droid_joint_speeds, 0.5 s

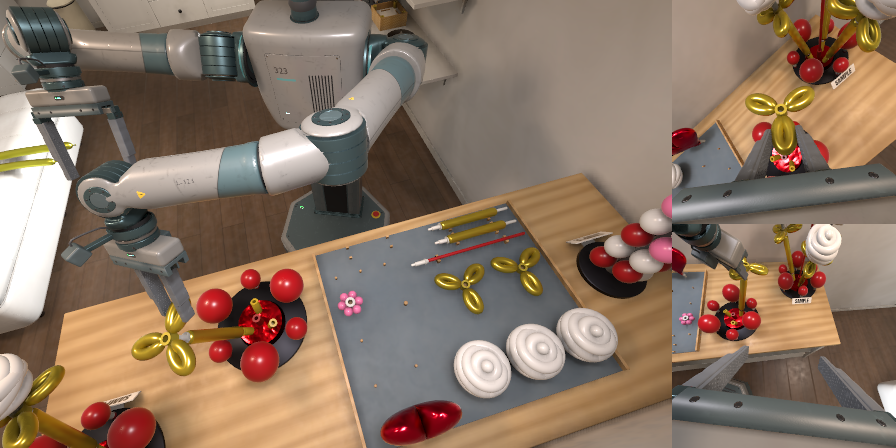R joints 125 78 -87 133 -81 91 -134, 474 -378 396, 49 9 -87, 17 -98 0, 128. L joints 105 -9 -95 66 80 -89 65, 715 -149 298, 44 11 -89, -13 -97 -19, 42. Torso joints 681. Base. Camera 832 217 882, -51 -13 -85, -16 99 -6

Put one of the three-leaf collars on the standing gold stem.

[0.00, 0.00, 0.00, 0.00, 0.00, 0.00, 0.00, 0.00, -0.05, -0.05, 0.02, -0.16, 0.09, -0.07, -0.11, 0.69, 0.000, 0.000, 0.000, 0.000]
